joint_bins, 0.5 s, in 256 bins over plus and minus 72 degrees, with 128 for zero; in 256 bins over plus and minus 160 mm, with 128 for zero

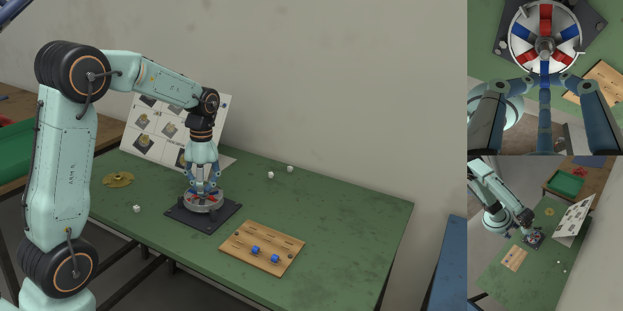R joints 10 -1 109 -1 64 82, 368 -78 943, -8 -5 -100, -3 -100 5, 15, tips 0 -16 146, 14 8 146, -13 7 146. Torso joints 126. Base. Camera -375 -585 1523, 78 43 -47, 49 -87 2

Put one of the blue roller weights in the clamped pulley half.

127 129 128 128 127 130 0 128 128 128 128 128 128 128 128 128 128 128 128 128
